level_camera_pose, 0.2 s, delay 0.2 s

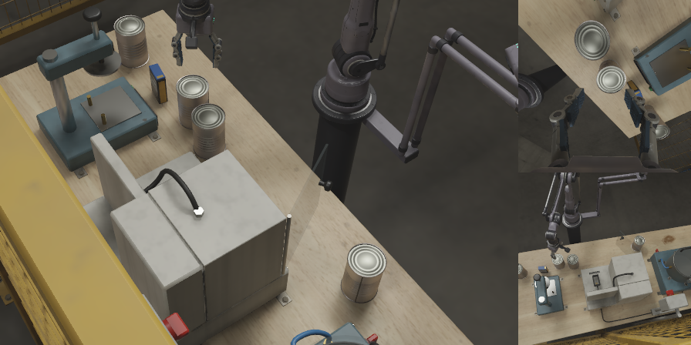R -105 1164 1194, 0 100 -1, -100 1 6, 70. Camera 1376, 2 80 60, 100 -3 0
R474791549500600499400501506070

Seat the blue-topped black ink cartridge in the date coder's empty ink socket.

R454805564500600500405500469060
